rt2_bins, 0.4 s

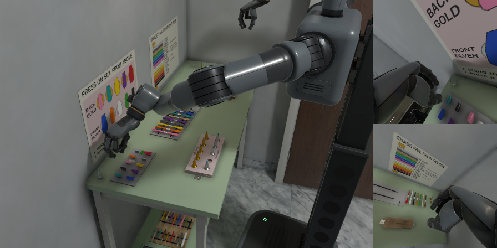R 437 -423 353, 0 0 -100, 97 -25 0, 22, tips 17 28 124, 25 66 125, 6 66 124, -13 40 66. L 610 430 113, 5 15 -99, -35 -93 -15, 22, tips 17 -28 124, 25 -66 125, 6 -66 124, -13 -40 67. Base. Camera -5 1107 790, 38 -75 -54, -89 -45 0

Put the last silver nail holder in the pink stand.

0 128 128 128 128 128 128 197 128 128 128 128 128 128 128 128 128 128 128 128 153 149 116 129 128 136 195 128 128 128 128 128 128 128 128 128 128 128 128 128 128 128
